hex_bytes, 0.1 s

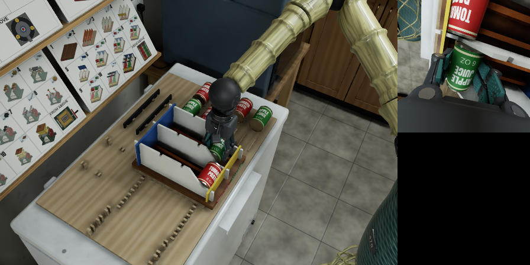R 98 938 761, 1 100 0, -86 1 51, 53. Camera 1884, 3 75 66, 100 -4 0

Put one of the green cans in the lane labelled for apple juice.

7F980384A8008008009DD
